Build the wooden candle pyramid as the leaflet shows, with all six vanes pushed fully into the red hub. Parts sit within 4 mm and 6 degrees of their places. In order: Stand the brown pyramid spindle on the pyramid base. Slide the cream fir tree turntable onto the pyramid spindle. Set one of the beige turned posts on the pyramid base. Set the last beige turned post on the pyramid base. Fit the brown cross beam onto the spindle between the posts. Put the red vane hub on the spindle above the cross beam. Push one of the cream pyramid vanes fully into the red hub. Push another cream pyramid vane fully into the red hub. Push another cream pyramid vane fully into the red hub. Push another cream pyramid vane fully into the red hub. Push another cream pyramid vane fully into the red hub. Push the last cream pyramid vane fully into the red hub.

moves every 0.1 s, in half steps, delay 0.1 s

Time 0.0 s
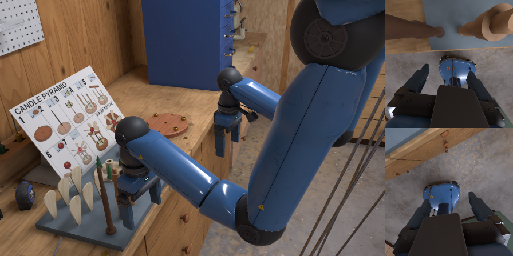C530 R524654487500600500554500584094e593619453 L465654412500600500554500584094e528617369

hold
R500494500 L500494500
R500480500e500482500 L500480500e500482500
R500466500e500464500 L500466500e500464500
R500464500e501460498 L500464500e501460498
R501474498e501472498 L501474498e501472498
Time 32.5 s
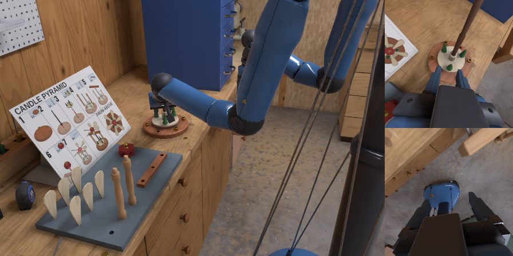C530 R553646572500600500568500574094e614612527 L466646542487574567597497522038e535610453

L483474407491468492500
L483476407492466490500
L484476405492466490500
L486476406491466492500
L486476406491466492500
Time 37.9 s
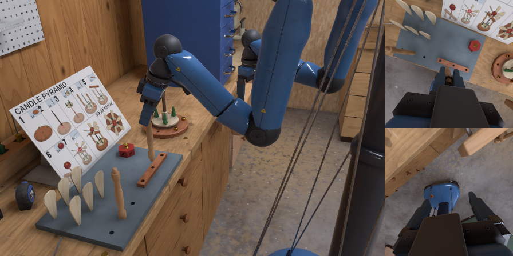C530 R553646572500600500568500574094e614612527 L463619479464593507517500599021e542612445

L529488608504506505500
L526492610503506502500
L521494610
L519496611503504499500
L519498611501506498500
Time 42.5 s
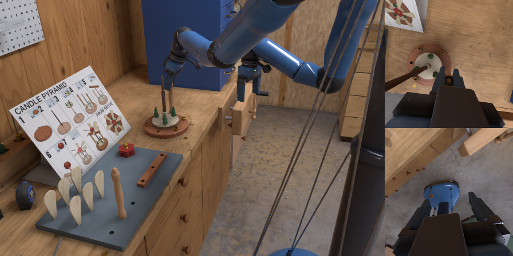C530 R553646572500600500568500574094e614612527 L470640585467594511532500595021e522579505

L501500498502500501524
hold
L500500500500500500500
hold
hold
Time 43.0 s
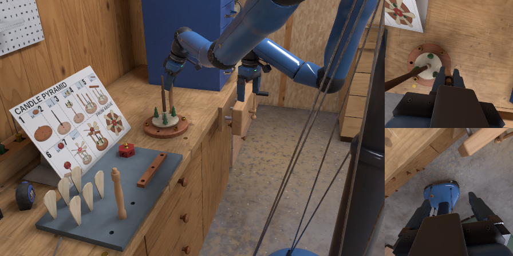C530 R553646572500600500568500574094e614612527 L470640585467594511532500595030e522580505

hold
L501496498
L509478496
L519456491
L529440475
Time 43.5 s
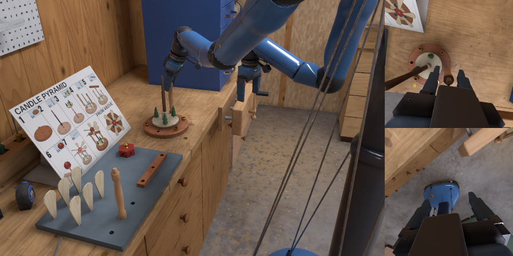C530 R553646572500600500568500574094e614612527 L472637584467594511532500595045e523582504

L535436453498498499500
L535452428
L533474408498496499500
L530488397
L529490396497496501500
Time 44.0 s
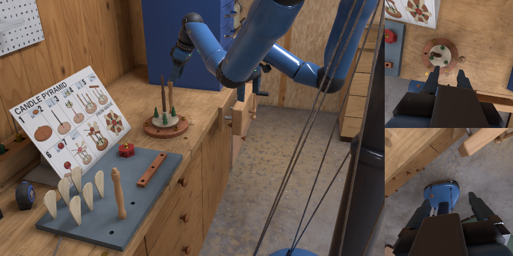C530 R553646572500600500568500574094e614612527 L481624567467594511530500595045e530596489

L524492396497494501500
L517494396
L506496395500496500500
L496498393500496500500
L483502395500496500500
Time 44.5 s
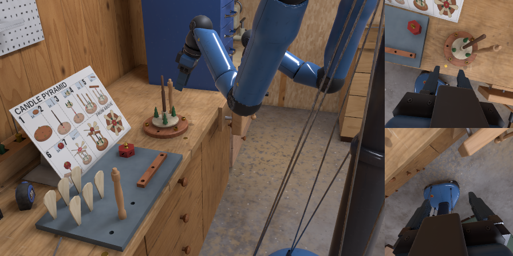C530 R553646572500600500568500574094e614612527 L485622539466593510527500596045e536607468

L473504396500496500500
L468504397499494502500
L465506398497494501500
L464506400497496498500
L464506400497496498500
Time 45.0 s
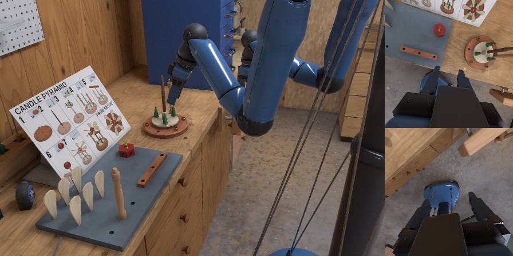C530 R553646572500600500568500574094e614612527 L479623513465593509523499597045e540611454

L464506400498494499500
L464506400
L464504400497496501500
L464504400497496501500
L464506400500496500500
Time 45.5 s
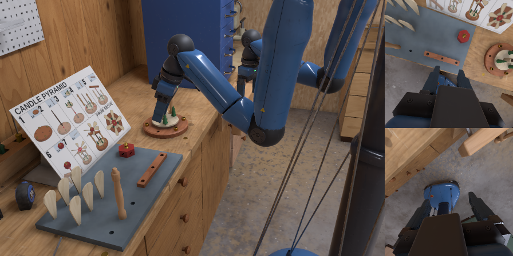C530 R553646572500600500568500574094e614612527 L468624483466594507520500598045e546612443

L464504400500494500500
L464504400
L464506400497496501500
L463506402497496501500
L461504401499494502500
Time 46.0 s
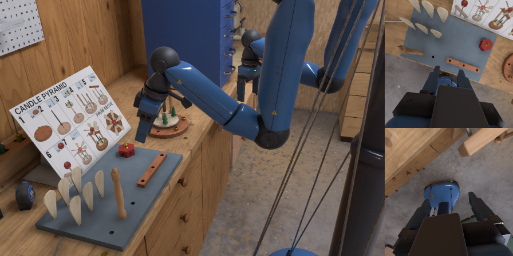C530 R553646572500600500568500574094e614612527 L460625458466594506516500599045e546612442

L462504399
L464506403498496499500
L470504420498496499500
L475502439
L487502467
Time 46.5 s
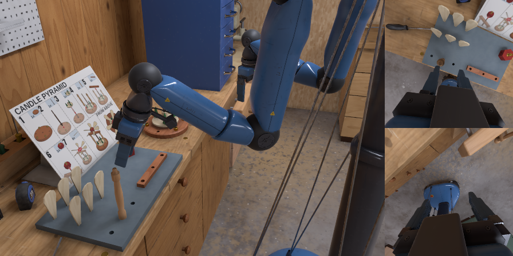C530 R553646572500600500568500574094e614612527 L451627433466594505513500599045e539612440

L495500488
hold
hold
L494516503500498500500
L484532504
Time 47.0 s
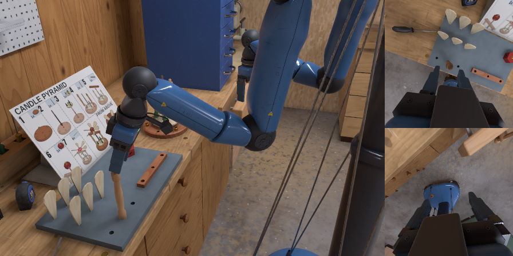C530 R553646572500600500568500574094e614612527 L449627428466594504512500599045e537611439

L481540505500498500500
L482542503
L486540501
L488534500
L495520501
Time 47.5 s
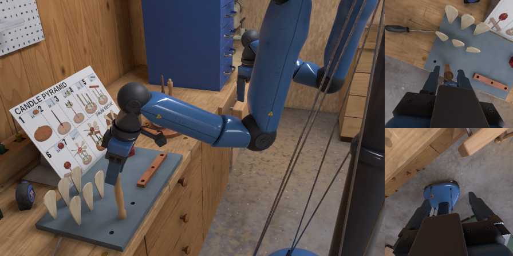C530 R553646572500600500568500574094e614612527 L444638429466594504511500599045e538612439

hold
hold
hold
L500498500500500500460
L500500500500500500460
L500500500500500500460
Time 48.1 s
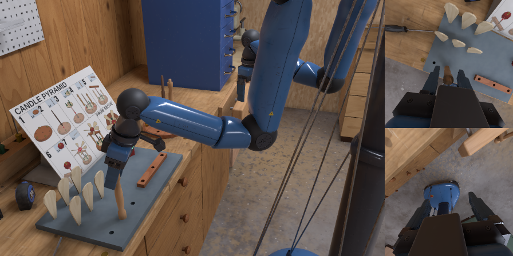C530 R553646572500600500568500574094e614612527 L444640429466594504511500599045e538612439

L500500500500500500464
hold
hold
L500486500
L500464500
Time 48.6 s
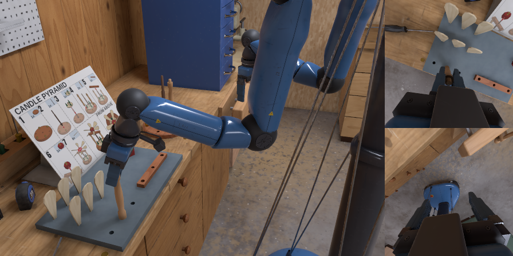C530 R553646572500600500568500574094e614612527 L444640429466594504511500599021e538612439

L501450510500502500500
L504444525500504500500
L506456552500506500500
L511478583500508500500
L516494600500512500500
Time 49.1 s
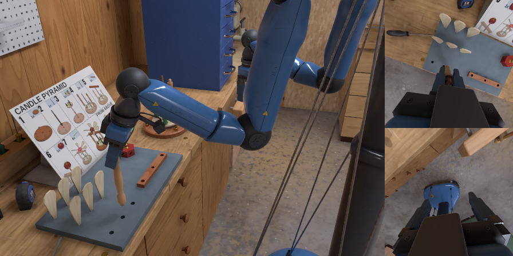C530 R553646572500600500568500574094e614612527 L445628438466594504514501599021e535611440

L515498604502512501500
L515498604502512501500
L515498604503512499500
L514498603501512498500
L513498605500512500500
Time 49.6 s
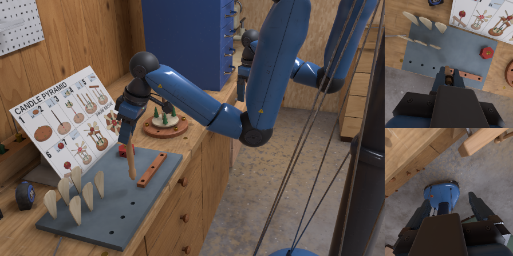C530 R553646572500600500568500574094e614612527 L449627466467594508525500597021e535611445

L514500603502512501500
L515500604503512499500
L514498603503512499500
L514498603500514500500
L514498603500514500500
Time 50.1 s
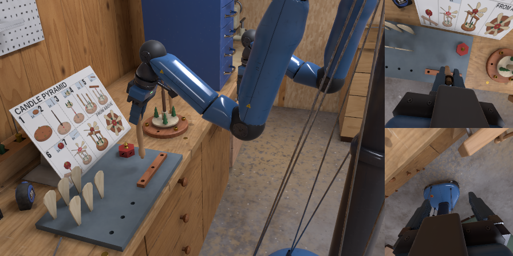C530 R553646572500600500568500574094e614612527 L452627495468594512536500593021e531610453

L515498604503512499500
L515498604503512499500
L514496603502512501500
L515496601500512500500
L516498602500512500500
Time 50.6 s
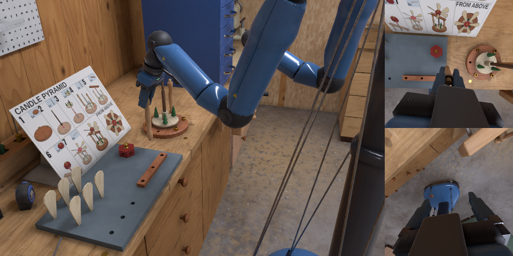C530 R553646572500600500568500574094e614612527 L456627523469594516546500589021e525605466

L515498601502512501500
L513500600503512499500
L511510581503510499500
L507526543
L503528515500502500500
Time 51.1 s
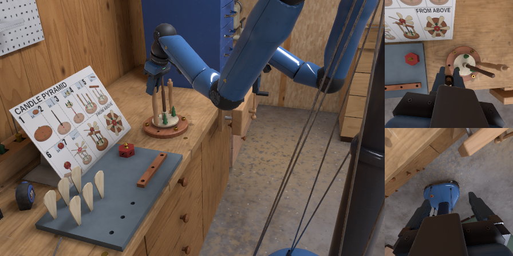C530 R553646572500600500568500574094e614612527 L459629548471594519555500584021e522600477

hold
hold
L501500498
hold
L500502500
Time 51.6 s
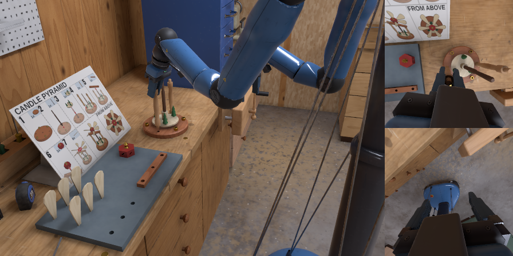C530 R553646572500600500568500574094e614612527 L459632549471594519555500583021e522600477

L498506499
L499510497
L499510497
L499510497
L498510499
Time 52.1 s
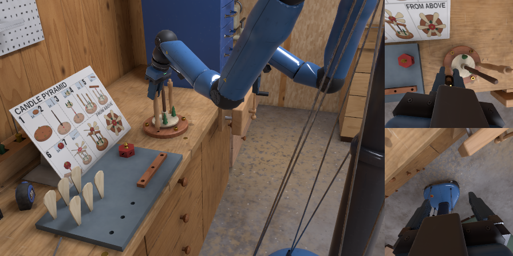C530 R553646572500600500568500574094e614612527 L459634549471594519555500583021e522600477

L500510500
L500510500
L500512500
L501512498
L501510498
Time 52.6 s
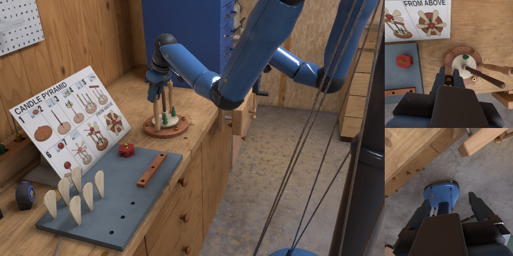C530 R553646572500600500568500574094e614612527 L459637549471594519555500583021e523601476

L500510500
L500510500
L500510500
hold
hold
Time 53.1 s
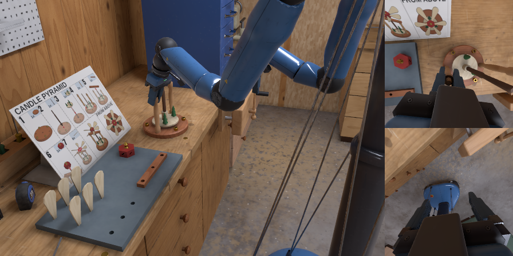C530 R553646572500600500568500574094e614612527 L459639549471594519555500583021e523601476

hold
L500500500
hold
hold
L500500500
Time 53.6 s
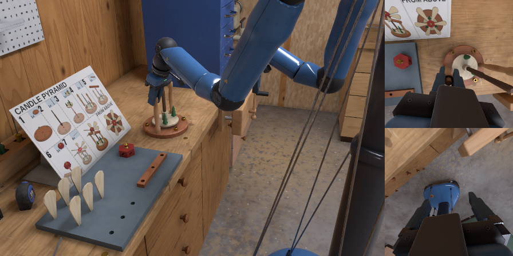C530 R553646572500600500568500574094e614612527 L459639549471594519555500583021e523601476

L500500500500500500525
hold
hold
hold
hold
hold
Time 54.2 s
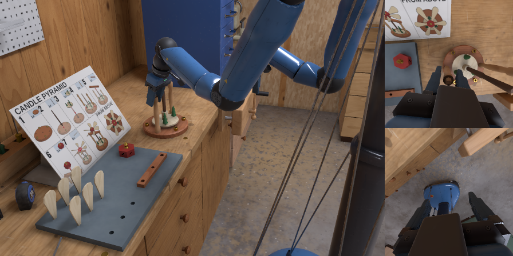C530 R553646572500600500568500574094e614612527 L459639549471594519555500583045e523601476

hold
L505486496
L512464491
L525448482500504500500
L539440474500510500500
